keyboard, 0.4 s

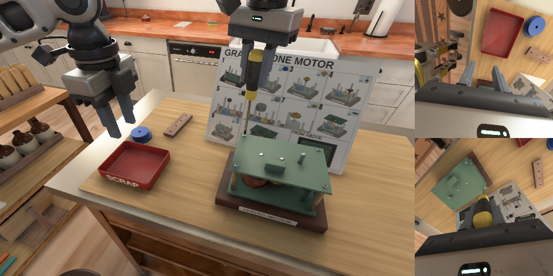R 94 165 376, 0 100 0, -77 0 63, 29. L -170 233 309, 0 100 0, 30 0 96, 38. Base. Head 18 41. Camera 456, 0 66 75, 100 0 0

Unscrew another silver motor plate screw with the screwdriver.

R> f2 w1 e44 x10
